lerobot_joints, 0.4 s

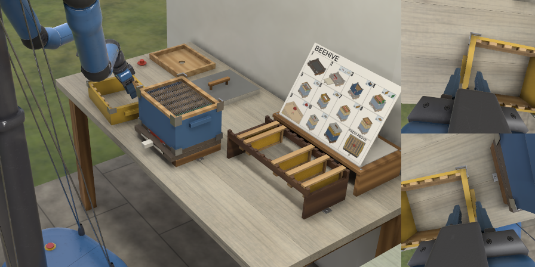R joints -40 19 63 -19 -74 65, 509 53 124, 32 -13 -94, -37 -93 1, 34. L joints 12 18 66 12 -67 -37, 599 286 126, 32 -12 -94, -37 -93 0, 34. Torso joints 818. Base. Camera -1025 -1600 1381, 64 54 -54, 65 -76 1
{"right_j1.pos": -39.8, "right_j2.pos": 19.5, "right_j3.pos": 63.0, "right_j4.pos": -18.6, "right_j5.pos": -73.7, "right_j6.pos": 65.1, "right_grip.pos": 37, "left_j1.pos": 12.2, "left_j2.pos": 17.8, "left_j3.pos": 66.1, "left_j4.pos": 11.6, "left_j5.pos": -67.4, "left_j6.pos": -36.8, "left_grip.pos": 37, "t1.pos": 817.6, "forward.pos": 0.0, "left.pos": 0.0, "turn_left.pos": 0.0}

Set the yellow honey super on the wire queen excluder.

{"right_j1.pos": -39.6, "right_j2.pos": 19.7, "right_j3.pos": 61.4, "right_j4.pos": -18.5, "right_j5.pos": -72.2, "right_j6.pos": 65.3, "right_grip.pos": 37, "left_j1.pos": 12.1, "left_j2.pos": 17.9, "left_j3.pos": 64.9, "left_j4.pos": 11.6, "left_j5.pos": -66.4, "left_j6.pos": -36.8, "left_grip.pos": 37, "t1.pos": 817.4, "forward.pos": -0.1, "left.pos": 0.1, "turn_left.pos": 0.0}
